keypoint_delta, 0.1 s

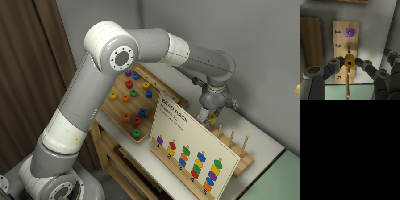R 190 975 722, 4 100 4, 75 -5 66, 24, tips 0 -25 175, 30 94 176, 0 21 177, -30 96 176. Base. Camera 1116, -4 77 64, 100 5 0

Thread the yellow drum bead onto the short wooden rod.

R493506507511499510489501491t500509497i500500500m500487496r500500500 B500500500
